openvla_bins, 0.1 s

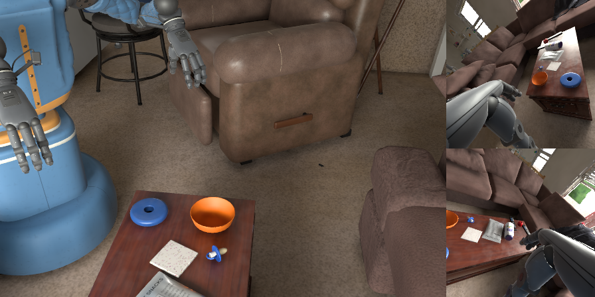R -402 0 893, -1 82 57, 59 46 -66, 96, tips 17 -13 122, 29 106 124, 6 107 125, -18 107 121. L -122 -218 1274, -1 82 57, -59 -46 66, 96, tips 17 13 122, 29 -106 123, 6 -107 125, -18 -107 121. Camera 843, 1 -82 -57

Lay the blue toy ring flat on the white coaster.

128 128 128 128 128 128 255 128 128 128 128 128 128 128 128 128 128 128 128 128 128 128 128 128 128 255 128 128 128 128 128 128 128 128 128 128 128 128
